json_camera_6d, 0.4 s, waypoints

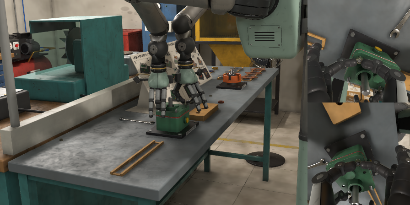R 129 5 1615, 4 97 26, 73 15 -67, 7, tips 0 -14 129, 23 82 143, 0 10 130, -23 82 144. L 22 24 1560, 3 97 25, 12 -26 96, 7, tips 0 14 129, 23 -83 143, 0 -11 130, -23 -86 142. Base. Camera 511, -4 -97 -25
{"right": {"position": [0.129, 0.005, 1.615], "rotation": [0.684, -0.211, 0.698, 0.729, 0.152, -0.668], "gripper": 0.007, "thumb": [0.000, -0.014, 0.129], "index": [0.023, 0.082, 0.143], "middle": [0.000, 0.010, 0.130], "ring": [-0.023, 0.082, 0.144]}, "left": {"position": [0.022, 0.024, 1.560], "rotation": [-0.993, -0.004, 0.121, 0.118, -0.255, 0.960], "gripper": 0.007, "thumb": [0.000, 0.014, 0.129], "index": [0.023, -0.083, 0.143], "middle": [0.000, -0.011, 0.130], "ring": [-0.023, -0.086, 0.142]}, "base": [0.000, 0.000, 0.000]}

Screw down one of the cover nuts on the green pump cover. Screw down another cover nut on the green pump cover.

{"right": {"position": [0.129, 0.006, 1.616], "rotation": [0.239, -0.254, 0.937, 0.970, 0.030, -0.240], "gripper": 0.012, "thumb": [0.000, -0.016, 0.129], "index": [0.023, 0.086, 0.141], "middle": [0.000, 0.013, 0.130], "ring": [-0.023, 0.086, 0.141]}, "left": {"position": [0.022, 0.024, 1.560], "rotation": [-0.923, 0.122, -0.366, -0.385, -0.220, 0.896], "gripper": 0.011, "thumb": [0.000, 0.015, 0.129], "index": [0.023, -0.086, 0.141], "middle": [0.000, -0.013, 0.130], "ring": [-0.023, -0.089, 0.140]}, "base": [0.000, 0.000, 0.000]}
